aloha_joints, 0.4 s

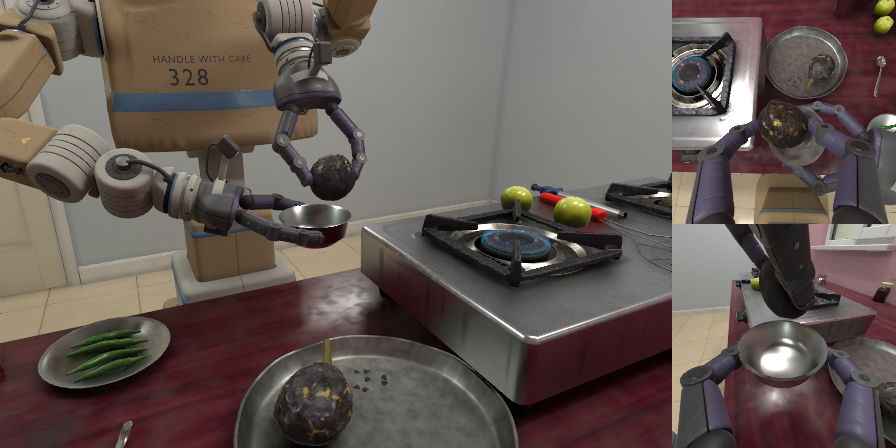R joints 57 28 -71 83 -21 10 144, 511 14 133, 33 91 -26, 94 -34 0, 79, tips 0 -50 146, 0 46 147. L joints 118 -7 -111 85 -70 -7 -86, 517 41 202, 58 2 -82, 5 -100 0, 51, tips 0 34 146, 0 -33 146. Torso joints 441. Camera 1053 -197 344, -85 39 -34, 42 91 -1
[2.067, -0.119, -1.946, 1.480, -1.227, -0.129, -1.492, 0.40, 0.000, 0.034, 0.146, 0.000, -0.033, 0.146, 0.995, 0.486, -1.235, 1.443, -0.363, 0.175, 2.521, 0.63, 0.000, -0.050, 0.146, 0.000, 0.046, 0.147, 0.441]

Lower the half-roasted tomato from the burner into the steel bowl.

[2.017, -0.153, -1.960, 1.494, -1.192, -0.177, -1.487, 0.29, 0.000, 0.022, 0.144, 0.000, -0.017, 0.143, 0.995, 0.486, -1.235, 1.443, -0.363, 0.175, 2.521, 0.51, 0.000, -0.031, 0.145, 0.000, 0.018, 0.143, 0.441]
